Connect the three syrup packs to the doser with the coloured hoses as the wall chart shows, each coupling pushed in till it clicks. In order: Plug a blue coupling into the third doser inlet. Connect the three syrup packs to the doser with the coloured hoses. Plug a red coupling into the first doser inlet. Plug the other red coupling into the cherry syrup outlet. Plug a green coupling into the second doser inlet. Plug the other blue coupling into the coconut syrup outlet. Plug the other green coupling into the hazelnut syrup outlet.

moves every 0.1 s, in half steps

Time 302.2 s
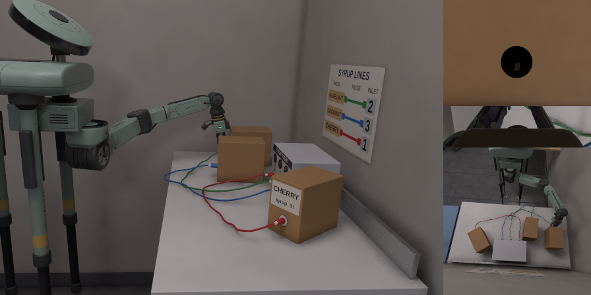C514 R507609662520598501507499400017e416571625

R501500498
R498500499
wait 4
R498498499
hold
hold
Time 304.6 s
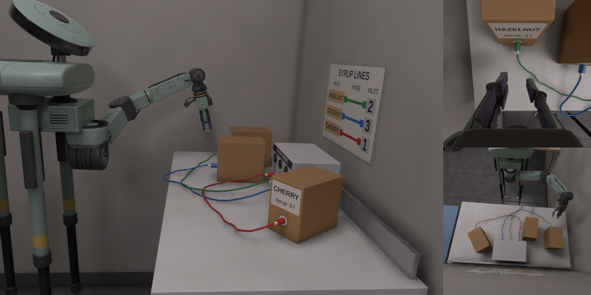C514 R485580661523597502507501400036e398559625

R451462496
R468478497
R485490500
hold
hold
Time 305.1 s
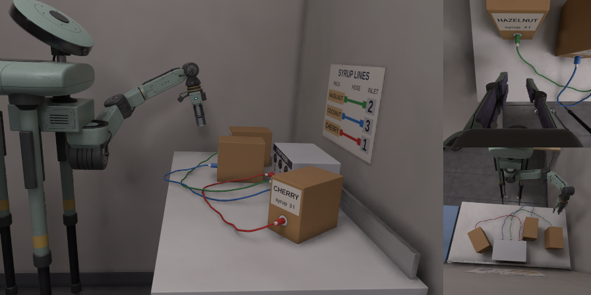C514 R479576660523597502507500400036e392558625

hold
hold
hold
R502500501
hold
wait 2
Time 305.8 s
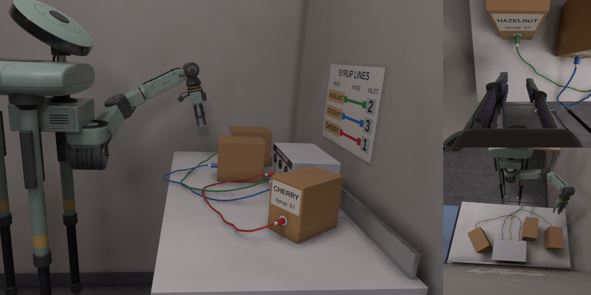C514 R479576660523597502507500400036e393557625

hold
hold
hold
hold
hold
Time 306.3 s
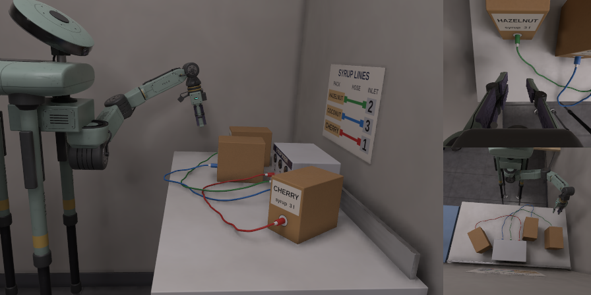C514 R479576660523597502507500400036e393557625

done
